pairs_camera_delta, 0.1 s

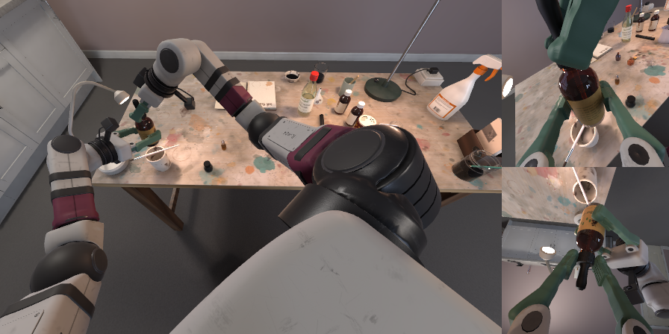R -296 -149 539, -71 35 61, -15 78 -61, 26. L -305 -105 602, 47 -49 73, 85 46 -25, 43. Camera 674, 0 -53 -85

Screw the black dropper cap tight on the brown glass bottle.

R: position x=+0 y=+0 z=+0 rotation rx=-0.1 ry=-0.1 rz=+0.0 grip=-13 | L: position x=+0 y=+0 z=+0 rotation rx=-0.1 ry=-0.1 rz=+0.1 grip=+17
